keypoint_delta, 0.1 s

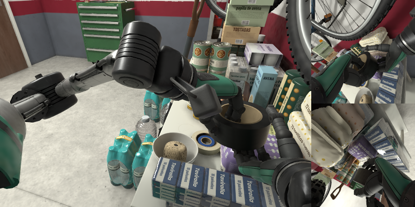R 208 228 283, 11 -22 97, 3 98 22, 74, tips 15 2 125, 21 92 125, 4 91 125, -12 90 122, -27 93 108. L 125 224 282, 27 95 13, -85 30 -43, 13, tips 16 -36 124, 23 -65 125, 7 -63 126, -10 -43 56, -22 -42 51. Camera 507, 0 52 85, 100 0 0

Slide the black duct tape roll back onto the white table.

R499500487500505501499497499t500500500i500499500m500500500r500501500l500500500 L499495513510497506487505495t502478490i499510497m498513494r500500500l501501500
